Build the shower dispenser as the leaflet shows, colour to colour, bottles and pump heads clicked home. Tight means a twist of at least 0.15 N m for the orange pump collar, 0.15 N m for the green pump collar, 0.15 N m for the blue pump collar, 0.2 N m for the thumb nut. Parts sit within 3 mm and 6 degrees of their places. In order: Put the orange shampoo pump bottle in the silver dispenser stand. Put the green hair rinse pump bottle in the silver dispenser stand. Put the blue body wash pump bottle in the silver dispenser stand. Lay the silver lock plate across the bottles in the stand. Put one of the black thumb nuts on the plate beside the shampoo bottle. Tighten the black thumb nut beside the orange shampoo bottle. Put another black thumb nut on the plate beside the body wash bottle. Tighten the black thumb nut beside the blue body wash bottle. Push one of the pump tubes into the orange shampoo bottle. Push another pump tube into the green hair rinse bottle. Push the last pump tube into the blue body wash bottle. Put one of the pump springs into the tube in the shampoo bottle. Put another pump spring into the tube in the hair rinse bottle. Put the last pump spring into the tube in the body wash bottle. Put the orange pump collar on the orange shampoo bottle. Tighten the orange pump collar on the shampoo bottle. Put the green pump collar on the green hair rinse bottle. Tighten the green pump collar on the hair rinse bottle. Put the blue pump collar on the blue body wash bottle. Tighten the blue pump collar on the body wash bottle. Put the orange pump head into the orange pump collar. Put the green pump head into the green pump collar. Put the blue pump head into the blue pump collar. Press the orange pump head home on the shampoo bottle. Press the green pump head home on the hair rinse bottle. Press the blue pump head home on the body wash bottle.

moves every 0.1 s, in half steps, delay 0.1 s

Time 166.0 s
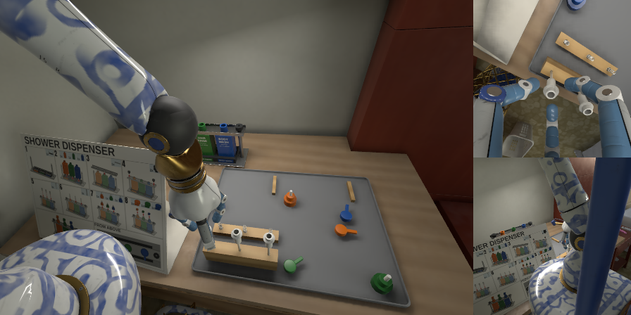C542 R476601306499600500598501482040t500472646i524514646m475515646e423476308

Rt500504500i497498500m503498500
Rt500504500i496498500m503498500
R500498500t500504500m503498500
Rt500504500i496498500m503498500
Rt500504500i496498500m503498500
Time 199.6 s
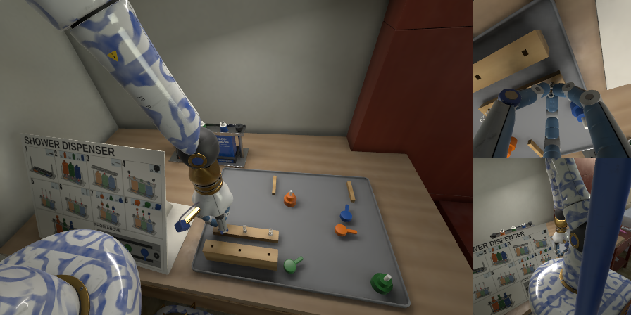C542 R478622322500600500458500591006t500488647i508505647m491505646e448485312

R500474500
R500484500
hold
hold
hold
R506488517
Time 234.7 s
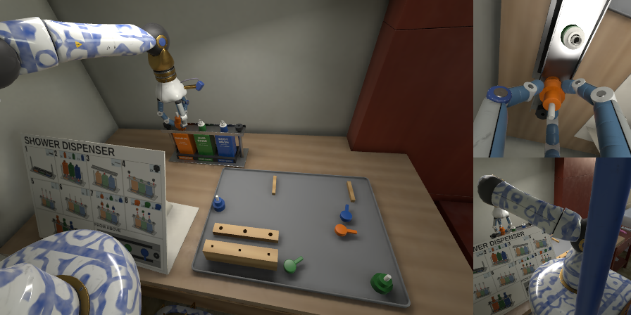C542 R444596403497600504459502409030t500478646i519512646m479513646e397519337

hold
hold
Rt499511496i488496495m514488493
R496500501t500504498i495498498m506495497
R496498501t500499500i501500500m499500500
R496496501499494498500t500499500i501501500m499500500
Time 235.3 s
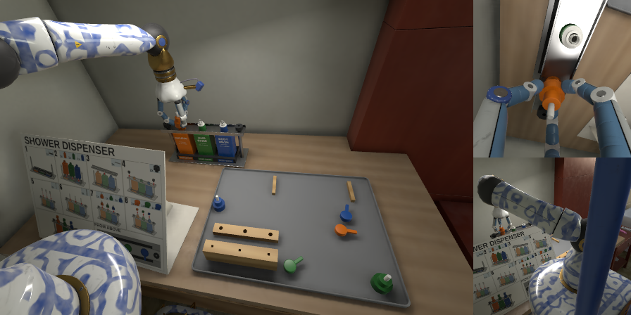C542 R443596403497600504458502409030t500478646i519512646m479512647e397519337

R498492501497466497500t500499500i500501500m498501500
R497488499493434494500t500498500i500501499m498501500
R500490500496406495500t500495500i502501499m496503500e506492498
R499496498499390498500t500494500i505502499m496502500e508486497
R502500499500384500500
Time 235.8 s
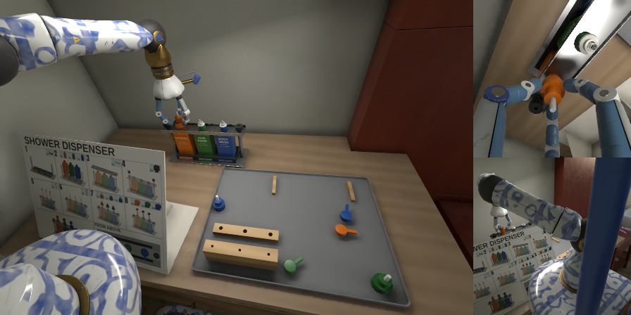C542 R443594403500600501499501400037t500474647i522514647m476514647e398518337

R502500499499384498500i503501500
R500498500499382498500e512484498
R500498500500382500500
R502498499500384500500
R502500499500384500500e516484496
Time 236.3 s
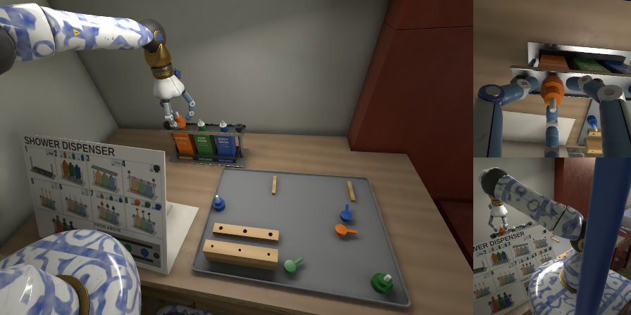C542 R443594403500600500587500450045t500469647i526515646m473515647e401513336

R500500500500382500500
R500500500500382500500
R502498499500382500500
R502500499500384500500e516486498
R500500500500384500500
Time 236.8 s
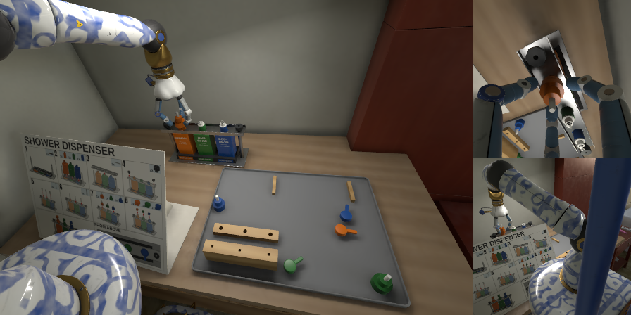C542 R443594403499600501586500552045t500469647i526515646m473515647e406508335

R498500501499382498500
R500498500499382498500
R500498500500384500500
R500500500500384500500e520490497
R500500500498382501500
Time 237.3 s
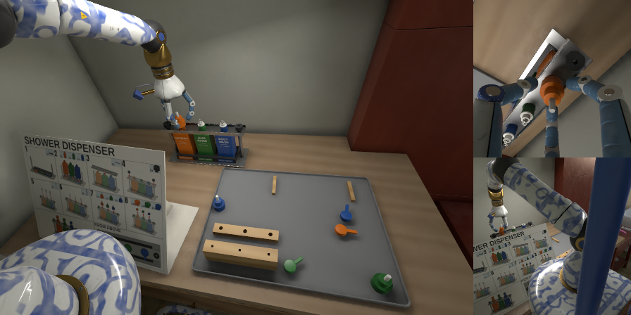C542 R443594403500600501507499600045t500469647i526515646m473515647e412504333

R500500500500382500500
R502498499500384500500
R501498497500384500500
R500500500500382500500e522492496
R500500500500382500500
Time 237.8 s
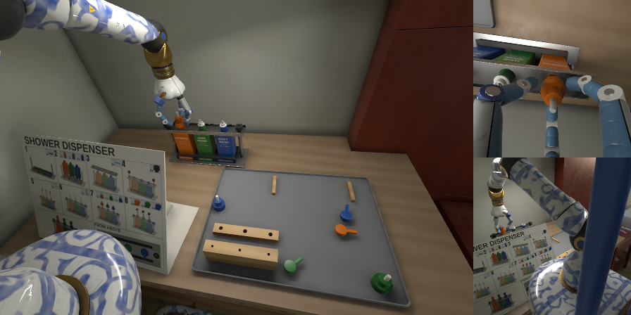C542 R443594403499600500411499545045t500469647i526515646m473515647e418501332

R498500501500382500500
R500500500500384500500
R500500500500386500500
R499500498500398500500e518494496
R499498498502416499500
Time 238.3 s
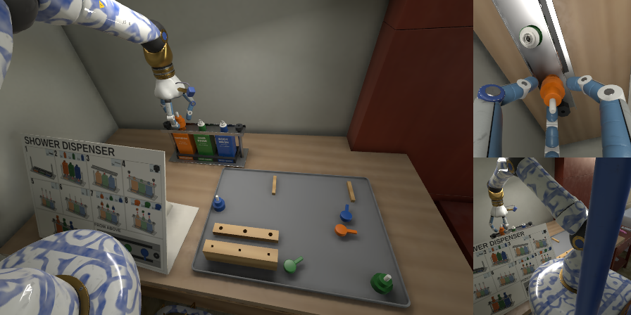C542 R443594404499600500417499444045t500469647i526515646m473515647e425500331

R500500500502450499500
R502500499500480500500
hold
hold
R500504500t500503500i498499500m502499500
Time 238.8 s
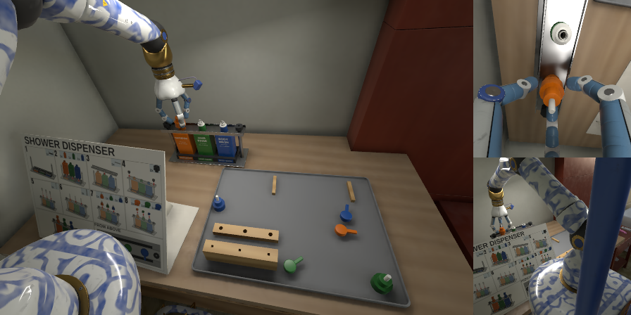C542 R443594403500600500446500416045t500469647i526515646m473515647e427499331

R500510500t500505500i496498500m504498500
Rt500505500m504498500
R500502500t500505500i496498500m504498500
Rt500505500i497498500m504498500
R500500500500506500500t500503500i497498500m504498500
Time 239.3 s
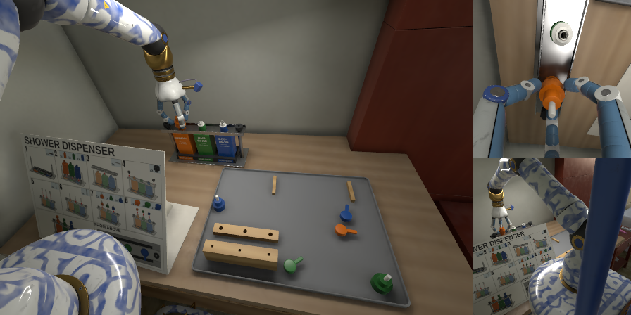C542 R443596403500600500446500416037t500474647i523514646m477513647e427499331

R500500500500534500500t500500499i496497500m500499500
R500500500500566500500t500507497i493496497m508495497
R500500500500592500500t500514494i485492493m516490492
R500500500500608500500t500520492i479488488m522486488
R500500500500616500500t500518492e468508506
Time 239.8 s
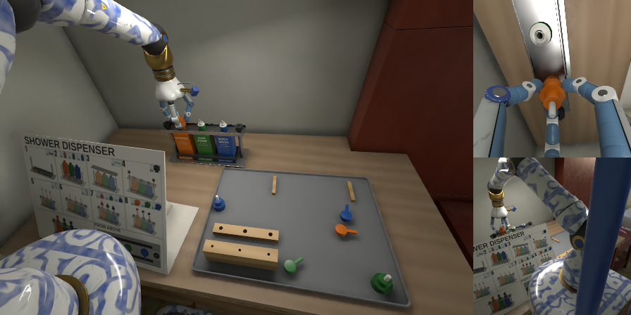C542 R443596403499600500416500445031t500477646i520512646m480512647e425500331

R500500500500616500500
R500498500500616500500
R500498500500616500500
R500498500500616500500e472512504
R500498500500616500500
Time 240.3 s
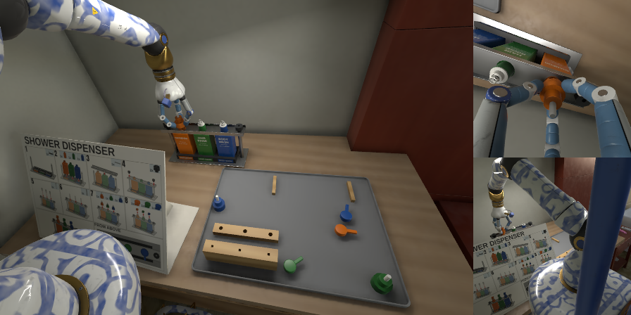C542 R443596403500600500411499545030t500478646i520512646m480512646e418502333

R500498500500616500500
R501498502500618500500
R501498502500618500500e474516505
R500498500500616500500
R500498500500616500500
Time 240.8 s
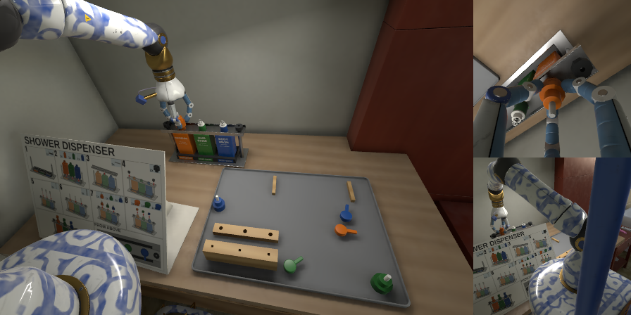C542 R443596403500600500496500600030t500478646i520511646m480512646e411506334

R500498500502616499500
R500498500502618499500e475516503
R500498500500618500500
R500498500500616500500
R500498500500616500500e478518504
